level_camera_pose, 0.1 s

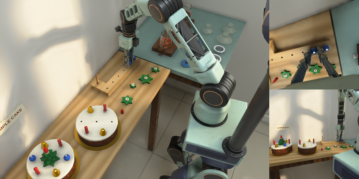R -24 964 1039, -1 100 -1, 52 1 86, 25. Camera 1018, 1 75 66, 100 -1 0
R494741510499600499552501586025

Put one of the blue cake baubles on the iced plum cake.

R494738510499600500552501586023
